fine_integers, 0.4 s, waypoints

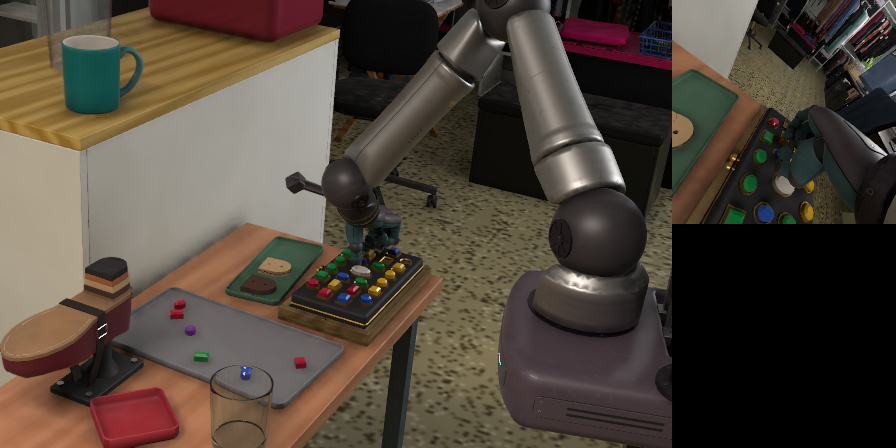R 385 -346 828, -3 -14 -99, -25 -96 14, 3, tips 17 35 101, 18 63 107, 6 44 73, -10 40 66, -22 39 59. Camera 209 1179 1584, 13 -90 -41, -98 -18 8
38540,-34616,82820,29753,-3764,-196,297,1700,3543,10146,1823,6311,10666,609,4370,7349,-975,4044,6562,-2152,3927,5906

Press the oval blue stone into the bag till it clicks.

38382,-34518,81940,29761,-3810,-262,1314,1806,2496,10976,1725,6306,10859,584,4399,7265,-985,4047,6444,-2109,3933,5778
